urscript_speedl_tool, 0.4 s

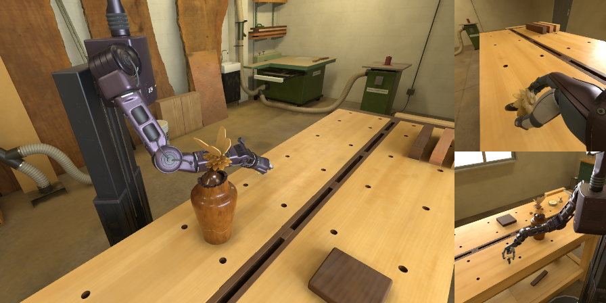R 116 558 891, -6 75 66, 100 8 -1, 54, tips 13 6 105, 20 73 106, 5 72 105, -8 33 51, -18 33 46. Camera 607, -2 47 88, 100 4 0

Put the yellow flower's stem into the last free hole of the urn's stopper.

speedl(in_tool([0.004, 0.000, -0.004, 0.00, 0.00, 0.00]), a=5)
rq_move(130)
set_thumb([0.002, 0.003, 0.000])
set_index([0.000, 0.000, 0.000])
set_middle([0.000, 0.000, 0.000])
set_ring([0.000, 0.002, -0.008])
set_little([-0.001, 0.003, -0.004])
